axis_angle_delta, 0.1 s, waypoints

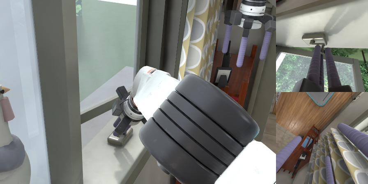R 371 -356 1314, 0 0 -100, 0 100 0, 116. L 665 -110 1103, 49 -28 -83, 7 96 -28, 17. Camera 332 591 1631, 33 -83 -46, -92 -39 5

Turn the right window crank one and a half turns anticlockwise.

right position: 0.0 0.0 0.0; rotation: -0.69 -0.72 0.09 0.1
left position: -0.1 0.1 0.0; rotation: -0.54 0.62 -0.56 0.3; gripper: 3.0
